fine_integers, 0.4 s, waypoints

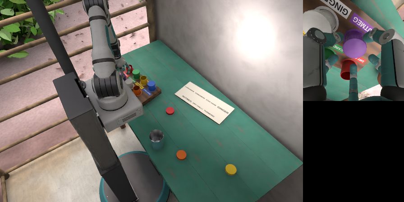R 256 437 111, 0 0 -100, 16 99 0, 69, tips 0 -43 147, 40 -13 146, 25 35 147, -25 34 147, -41 -13 147. Base. Camera -66 -694 1123, 28 59 -76, 86 -51 -9
25555,43692,11143,2531,31299,15,6912,0,-4271,14664,4024,-1298,14625,2481,3474,14680,-2486,3420,14666,-4095,-1291,14661,0,0,0

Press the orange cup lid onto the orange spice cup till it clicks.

29830,37058,13853,2549,31306,-21,6933,0,-4255,14662,4061,-1297,14622,2462,3468,14686,-2488,3450,14651,-4084,-1277,14662,4,-7,-3
